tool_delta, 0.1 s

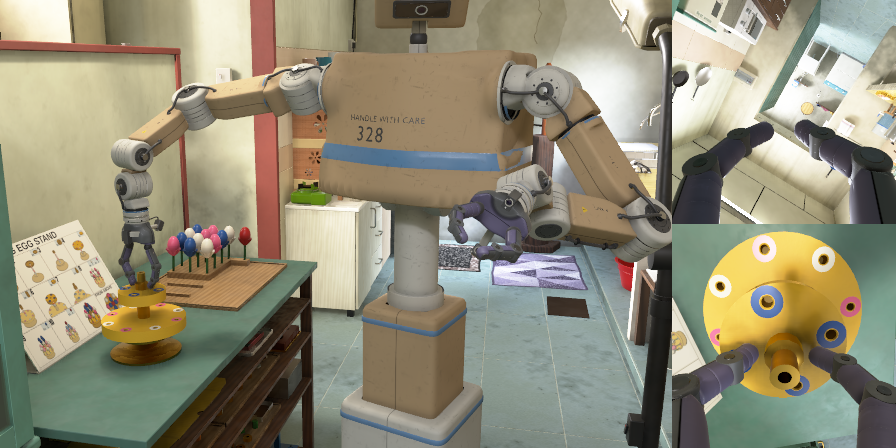R -472 507 1579, 1 100 -1, 88 -2 -48, 40, tips 0 -29 146, 0 28 146. L 175 224 849, -50 14 -86, 77 52 -37, 16, tips 0 16 146, 0 -16 147. Base. Camera 691, 0 23 97, 100 1 0

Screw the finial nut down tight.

R500501501500501446501t500500500i500501500 L500500500t500500500i500500500 B500500500
